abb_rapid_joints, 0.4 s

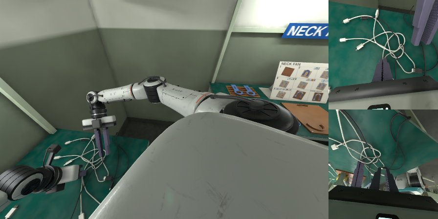R joints 75 27 -91 51 -56 91 -113, 480 -136 72, -46 49 -74, -73 -68 0, 17. L joints 79 16 -104 84 69 -53 31, 524 -27 16, 26 -27 -93, -72 -70 0, 2. Torso joints 390. Base. Head -59 42. Camera 113 -71 565, 39 -63 -67, -85 -52 0
T_ROB_R: MoveAbsJ [75.2,27.2,-91.0,51.0,-56.1,91.1,-113.1], vmax, fine, tool0;
T_ROB_R: g_MoveTo 17.0;
T_ROB_L: MoveAbsJ [79.2,15.6,-104.4,84.2,69.1,-52.5,31.3], vmax, fine, tool0;
T_ROB_L: g_MoveTo 2.4;
Set_torso [389.7];
Set_base [0.0,0.0,0.0];
Set_head [-58.7,42.1];

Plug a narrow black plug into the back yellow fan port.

T_ROB_L: g_MoveTo 0.3;
